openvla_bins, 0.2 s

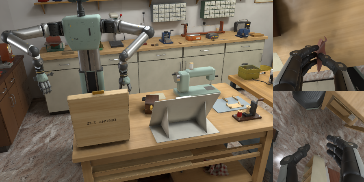R -702 1 1797, 5 91 41, 76 24 -61, 45, tips 0 -32 145, 23 31 147, 0 30 147, -23 30 146. L -87 18 1907, 8 91 41, -99 3 13, 1, tips 0 7 143, 23 -8 145, 0 -12 147, -23 -8 146. Base. Camera 1675, -4 -91 -41

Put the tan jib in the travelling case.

128 128 128 128 128 128 90 128 128 128 128 128 128 128 128 128 128 128 128 128 128 128 128 128 128 0 128 128 128 128 128 128 128 128 128 128 128 128 129 123 125
